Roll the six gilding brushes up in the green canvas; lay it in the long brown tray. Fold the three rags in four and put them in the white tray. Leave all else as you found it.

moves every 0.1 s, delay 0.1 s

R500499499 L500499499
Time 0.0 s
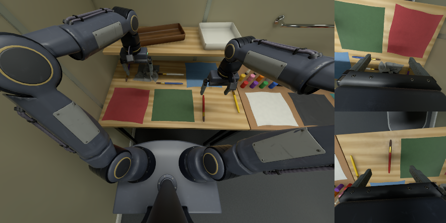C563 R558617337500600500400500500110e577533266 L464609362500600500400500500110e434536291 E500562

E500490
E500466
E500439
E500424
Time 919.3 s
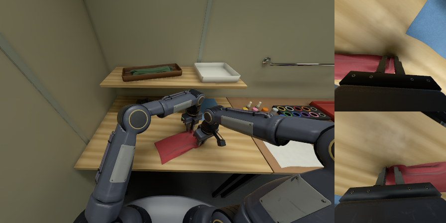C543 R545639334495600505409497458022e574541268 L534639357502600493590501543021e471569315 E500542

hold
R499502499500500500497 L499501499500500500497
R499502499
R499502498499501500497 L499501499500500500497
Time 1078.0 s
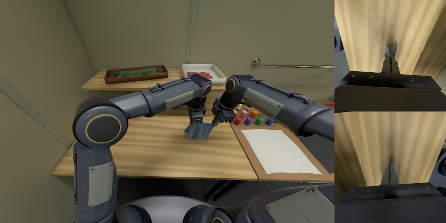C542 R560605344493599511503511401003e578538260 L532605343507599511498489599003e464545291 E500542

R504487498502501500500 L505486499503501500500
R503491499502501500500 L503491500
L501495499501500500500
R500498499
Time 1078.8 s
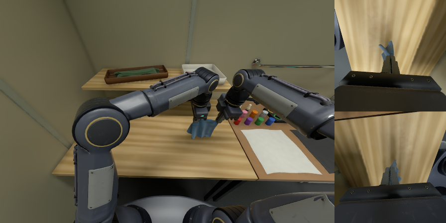C542 R562601343493599514501514401003e578538258 L534601343507599514499486599003e466544290 E500542

hold
hold
hold
hold
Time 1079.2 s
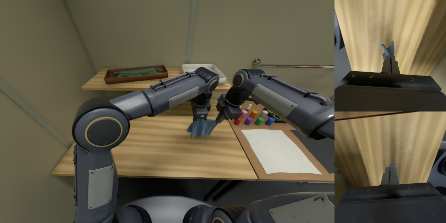C542 R562601343493599514501514401003e578538258 L534601343507599514499486599003e466544290 E500542

hold
hold
hold
hold
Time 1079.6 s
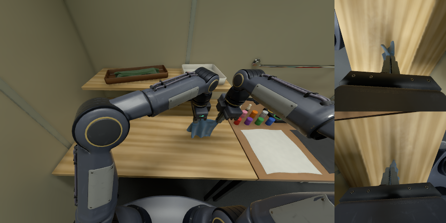C542 R562601343493599514501514401003e578538258 L534601343507599514499486599003e466544290 E500542

hold
hold
hold
hold
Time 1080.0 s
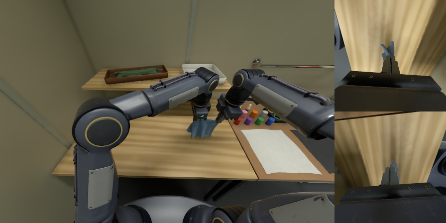C542 R562601343493599514501514401003e578538258 L534601343507599514499486599003e466544290 E500542

hold
hold
hold
hold
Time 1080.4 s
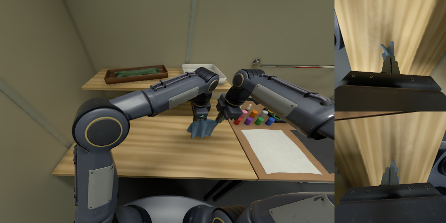C542 R562601343493599514501514401003e578538258 L534601343507599514499486599003e466544290 E500542

hold
R499498499 L499498499
R499494499e499495500 L499494499e501495499
R499489499e499490500 L499490499e501490499
R499485499e500485500 L499485499e500485500
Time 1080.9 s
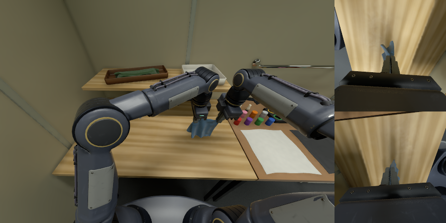C542 R562600343493599514501514401003e578538258 L534600343507599514499486599003e466544290 E500542

R499482499e500482500 L499482499e500482501
R499478499e500479500 L499478499e500480501
R499475499e500479500 L499476499e500479500
R499473499e500479500 L499473499e501479500
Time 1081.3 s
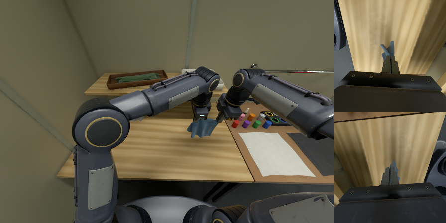C542 R563597343493599514502514401003e579535258 L535597343507599514498486599003e467541289 E500542

R499476499e500479500 L499476499e500480500
R499478499e500479500 L499477499e500480500
R499478499e500479501 L499477499e500479500
R499479499e500479501 L499479499e500479500
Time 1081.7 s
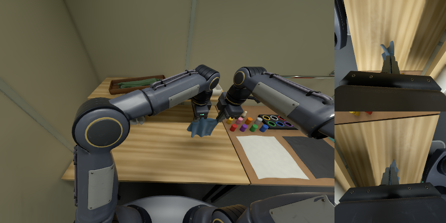C543 R562597341493599514502514401003e579537256 L534597341507599514498486599003e466542287 E500542

R500479499e500479501 L499480499e500479500
R500478499e500479500 L499478499e500479500
R499478499e500479500 L499478499e500479500
R499478499e500479501 L499478499e500479500
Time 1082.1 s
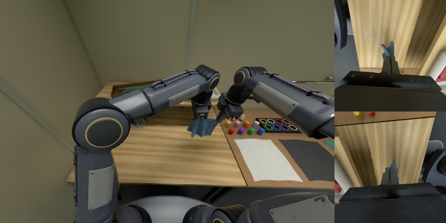C542 R563596342493599514502514401003e579535257 L535596342507599514498486599003e467541288 E500542

R499479499e500479501 L499479499e500479500
R499479499e500479501 L499478499e500480500
R499478499e500479500 L499478499e500479501
R499479499e500479500 L499480499e500479501
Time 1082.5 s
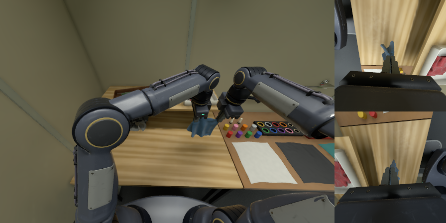C542 R561597343493599514502514401003e577536257 L533597342507599514498486599003e465542289 E500542

R499479499e500478500 L499479499e500479500
R499477499e499478500 L499477499e500478500
R499477499e500479500 L499477499e500479500
R499479499e500479501 L499479499e500479500
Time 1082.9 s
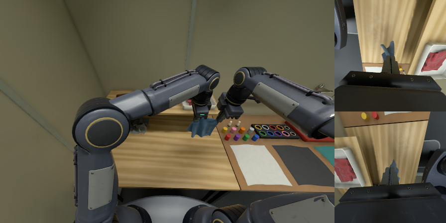C542 R560593343493599514501514401003e576533257 L532593342507599514499486599003e464539289 E500542

R499479499e500479501 L499478499e500479500
R499478499e500478500 L499478499e500479500
R499477499e500479500 L498478499e499479500
R499478499e500479500 L498479499e499479500
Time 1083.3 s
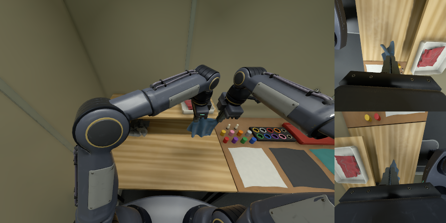C542 R565596343493599514502514401003e581535258 L537596343507599514498486599003e469541289 E500542

R499478499e500479500 L499478499e500479500
R499479499e500479500 L499478499e500479500
R499479499e500479500 L499478499e500479500
R499481499e500479501 L499481499e499479501
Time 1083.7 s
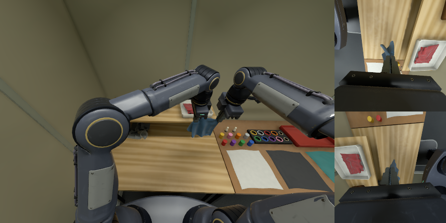C543 R562598342493599514502514401003e578538256 L534598341507599514498486599003e466544288 E500542

R499484498e500479501 L499485499e499479501
R499488499e500484500 L499489499e499484500
R499493499e500492500 L499493498e500492500
hold
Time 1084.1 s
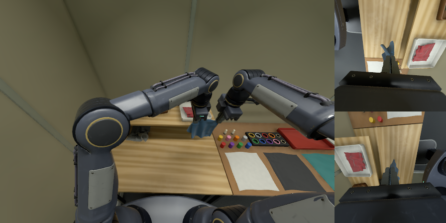C542 R559598340493599514501514401003e574536255 L531599340507599514499486599003e462542287 E500542

hold
hold
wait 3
R500498507503500500500 L499498507502500500500
R501498516505500500500 L501498517505500500500
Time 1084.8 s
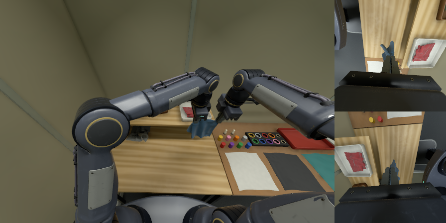C542 R563599337493599514501514401003e579536252 L536599337507599514498486599003e467542283 E500542

R502498528508500500500 L502498528509500500500
R503498537512500500500 L504498537512500500500
R503497542514500500500 L504498542513501500500
R503497543515500500500 L504498543514501500500
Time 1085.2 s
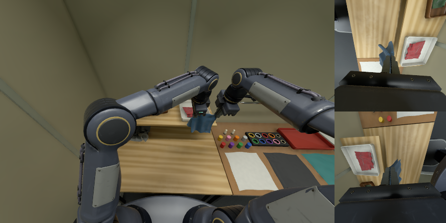C542 R565598351492596527501527404003e579537258 L537598350507596527499473596003e472545287 E500542

R503498543515501500500 L503498543515501499500
R502499541515501500500 L502498541515500499500
R500498541515500500500 L501498540514500500500
R499499540514500500500 L500499539513500500500
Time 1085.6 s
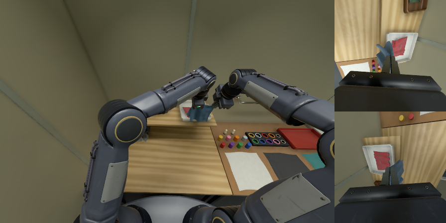C542 R566598369493588546501547412003e578538265 L539598369507588546499454589003e476549291 E500542

R499500538513500500500 L500501538513500500500
R499501537512500500500 L499502537513500500500
R499503536512500500500 L499503536512500500500
R498504534512499500500 L499504534512499500500
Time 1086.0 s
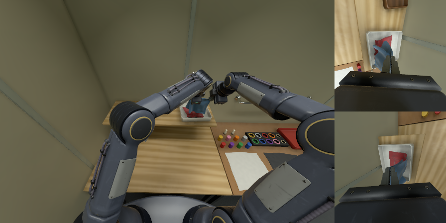C542 R567599386492579561501562421003e577541274 L539599386507578562500438579003e480554295 E500542

R499506534512499500500 L500506534512499500500
R499506533512500500500 L500506532512500500500
R499507530512500500500 L499507530512500500500
R499507526511500500500 L498507527511500499500
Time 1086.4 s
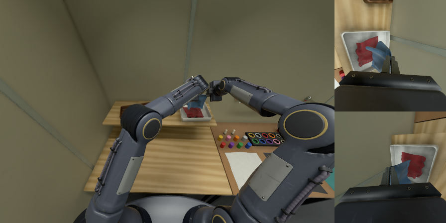C542 R567602400492568572501573431003e577544280 L540602399506569573500427569003e483558298 E500542

R499505522509499500500 L499506522509500499500
R499504517507499500500 L499504517507499500500
R499503511505500500500 L499503510505499500500
R498502506504500500500 L499502505504500500500
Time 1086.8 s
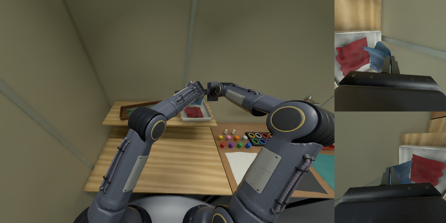C542 R567605410491558581501582442003e578548288 L540605410506558581499418558003e487564301 E500542

L499500502
hold
hold
hold
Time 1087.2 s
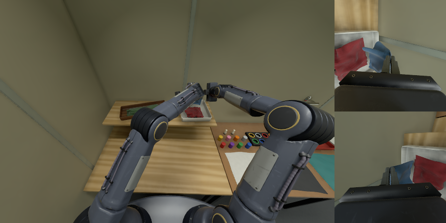C542 R567606412491556583501583444003e578548288 L540605411506556583499417556003e487564301 E500542

hold
L498498498
hold
L498498498
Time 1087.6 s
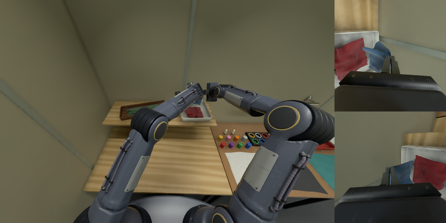C542 R567606412491556583501583444003e578548288 L539605411506556583499417556003e487564301 E500542

hold
hold
hold
hold
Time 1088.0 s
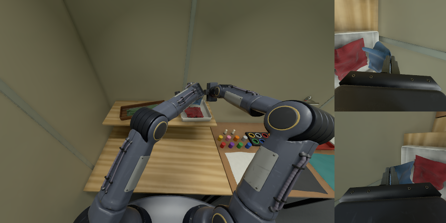C542 R567606412491556583501583444003e578548288 L539605411506556583499417556003e487564301 E500542

hold
R497500504 L497500503
R495502509501500500500 L495502509501500500500
R493505515502500500500 L493505515502500500500
R492506518503500500500 L493507518503500500500
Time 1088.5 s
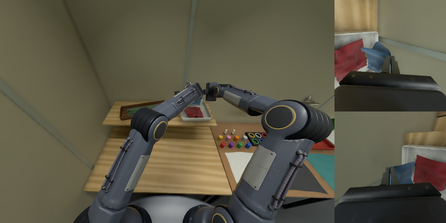C542 R565607415491555583501583445003e577550292 L538606414506555583499417555003e487567304 E500542

R493508516504500500500 L493509516504500500500
R494510512 L494510512
R496511507502500500500 L495511507502500500500
R496513503 L496513503
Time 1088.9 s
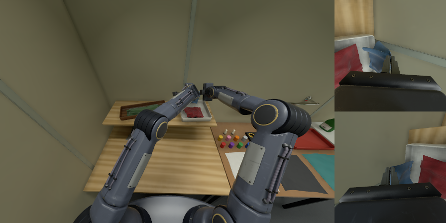C542 R563610421491552585501585448003e576553296 L536610420506552585499415552003e488571306 E500542

R498513501 L497514500
R498511499 L498511499
R501508495498500499500 L501508495498500500500
R503505489496500499500 L504505489496500500500
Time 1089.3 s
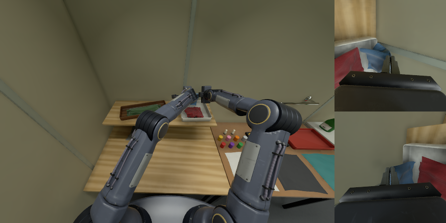C542 R563616422491552585501586448003e575556299 L535616421506552585499414552003e488572307 E500542

R505503484496500500500 L505503483496500499500
R506503481496500500500 L505503481496500499500
R506507480493500500500 L505506480493500500500
R504510481491500500500 L504511480491500500500
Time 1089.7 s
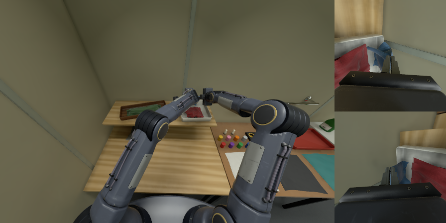C542 R565619415491557581502582443003e577553295 L538618415506557582499418557003e488569304 E500542

R502513481490500500500 L503513481490500500500
R501515480490500499500 L501515480490500500500
R501515480491500499500 L500515480490500500500
R499515481491500500500 L499516480490500500500
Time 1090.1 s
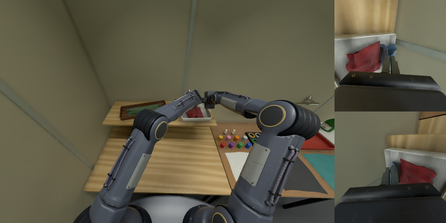C542 R567625407492569572502573431003e578552293 L540625407506569573499427569003e487568304 E500542

R499515481490500500500e496499501 L499515481490500499500
R499514482490500500500 L499514482490500499500
R499511484491500500500 L498512484491500500500
R500509485492500499500 L499509486492500500500
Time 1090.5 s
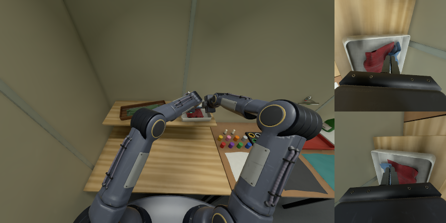C542 R567631400491578562502562422003e577551293 L540631399506579562498438579003e485568305 E500542

R499506488493500499500 L499506488494500500500
R498504491494500500500 L498505490495500500500
R498503494496500500500 L498503493496500500500
R499502496498500500500 L498501496497500500500
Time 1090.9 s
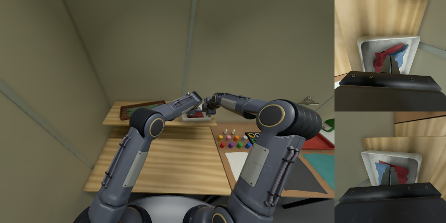C542 R567634396492584554502554416003e577551293 L540634395506584554499446584003e484568306 E500542

R499500497
hold
hold
hold
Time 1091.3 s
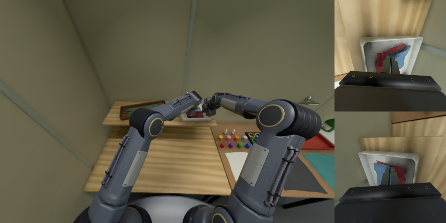C542 R567635395492584553502553415003e577551293 L539635395506585553499447585003e484569306 E500542

R499500498 L499501497
R498502496499500500500 L499503496
R498505494 L499504495499500499500
R498506494499500500500 L498506494
R499506495499500499500 L498507494499500500500
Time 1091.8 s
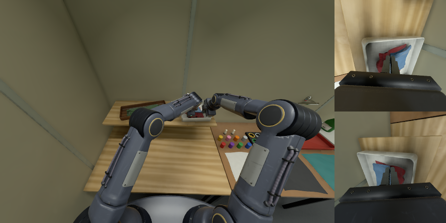C542 R567636394492585552502552415003e577551293 L540636394506585552498448585003e484568306 E500542

R499506496498500499500 L499506495499500500500
R499505497 L499505496498500500500
R499504497 L499504498
R499502498 L499502498
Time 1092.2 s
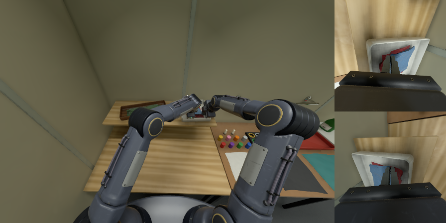C542 R567639393492586550502551414003e577552294 L539639392506586550498450586003e484569307 E500542

R499501498 L499501498
R499500499499500500500
hold
R499499499
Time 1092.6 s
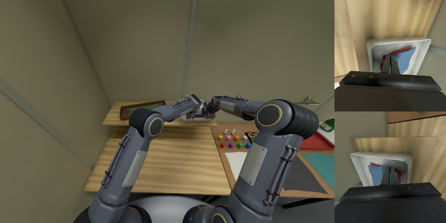C542 R567640393492586550502550413003e577552294 L539640392506586550498450586003e484569307 E500542

hold
R499499499501500500521 L499499498500500500521
R499498498 L499498498
R499497498500500500500 L499497498
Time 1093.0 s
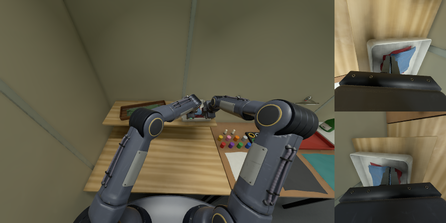C542 R567640392492586550502550414003e577552294 L539640392506586550498450586003e484568306 E500542

R499495497 L499496497
R499495497 L498495497
L498496497
hold
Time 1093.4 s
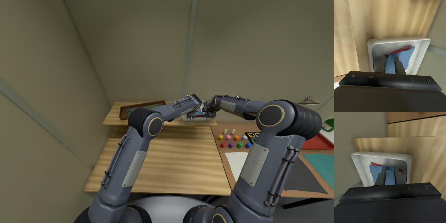C542 R567639392492586550502550414024e577551293 L539638391506586550498450586024e483567306 E500542

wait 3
L499499499
hold
hold
R499497498 L499498498499500500500
R499495497499500500500 L499496497
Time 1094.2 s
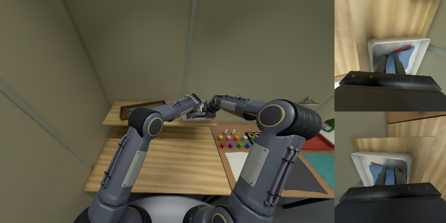C542 R567639392492586550502550413024e577551293 L539638391506587550499450587024e483568306 E500542

R498491495498500500500 L499491495498500500500
R498486493497500500500 L499487493497500500500
R499481491496500500500 L499482491496500499500
R500479491496500500500 L499479490496500499500
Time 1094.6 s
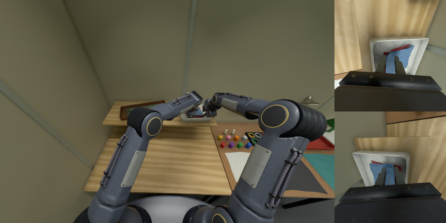C542 R567633389492588546502546411024e577549290 L539633388506589546498454589024e482566305 E500542

R500476490496500500500 L497475490496500500500
R500473489495500499500 L496473489495500500500
R500474489495500499500 L496474489495500500500
R500478491496500500500 L496478491496500500500
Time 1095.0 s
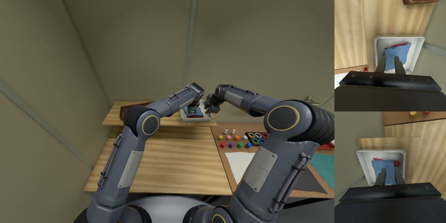C542 R567623385493591540502540408024e576546286 L538623385507591540498460592024e480563304 E500542

R499484493 L497484493
R500488495499500500500 L498489495499500500500
hold
R499498499 L499497498
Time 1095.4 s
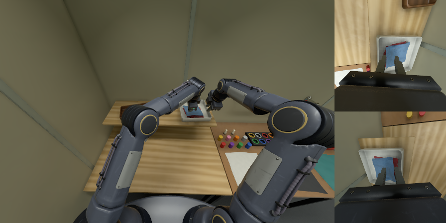C542 R568618383492592538502538408024e576545285 L538618383506592538498462593024e480562303 E500542

hold
hold
R498497490500500500510 L496497490500500500510
R496493480 L494494480
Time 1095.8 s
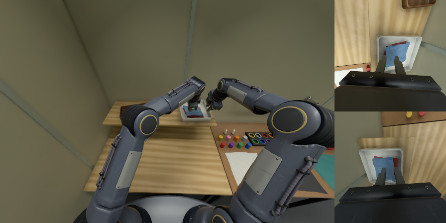C542 R567618383492592538502538408024e576546285 L538618382506592538498462593024e480562303 E500542

R493489469 L490489467
R489487462 L486487460
R485487462 L481487462
R482489467500501499500 L476489468501500500500
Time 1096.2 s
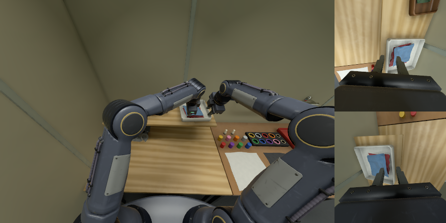C542 R563613368492592538502538408034e577539270 L532613367506592538498462592034e470549293 E500542

R476491472501501499500 L470491475501500501500
R470491475502501499500 L464491478502500502500
R464491477502501498500 L458491481502499502500
R459492478502501498500 L454492482502499501500
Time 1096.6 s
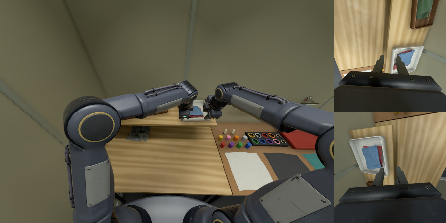C542 R552610358495591540501541409034e576537261 L518609358505591541499459591034e458540282 E500542

R454493480502501499500 L449493484502500501500
R451493481502501499500 L446493485502500502500
R449494483502501498500 L444494486502500502500
R449495485503501498500 L444495488502499502500
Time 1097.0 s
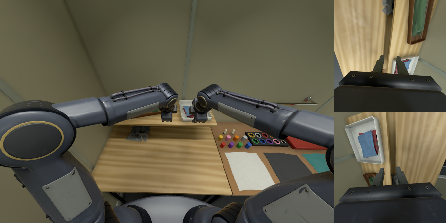C542 R532607350498590543501544410034e574536260 L496607352503590544500456590034e441536270 E500542

R449496487 L444496490502499502500
R450497488502501499500 L446497491502500502500
R452498491503501499500 L448498492502500501500
R454499492503500500500 L450499493502500501500
